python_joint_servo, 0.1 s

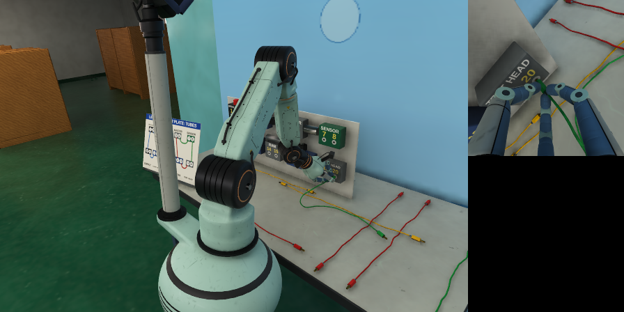R joints -17 41 121 47 -38 138, 566 66 113, 71 -24 -66, -70 -25 -67, 10, tips 0 -18 147, 9 4 145, -10 5 145. Torso joints 318. Base. Camera -413 -542 738, 57 71 -41, 76 -65 -7
arm.servo_j([-0.303, 0.714, 2.103, 0.817, -0.668, 2.400])
arm.gripper.move(0.010)
arm.move_thumb(0.000, -0.018, 0.147)
arm.move_index(0.009, 0.004, 0.145)
arm.move_middle(-0.010, 0.005, 0.145)
torso.move(0.318)
base.move(0.000, 0.000, 0.000)

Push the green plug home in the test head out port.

arm.gripper.move(0.012)
arm.move_thumb(0.000, -0.017, 0.147)
arm.move_index(-0.011, -0.007, 0.130)
arm.move_middle(0.011, -0.006, 0.130)
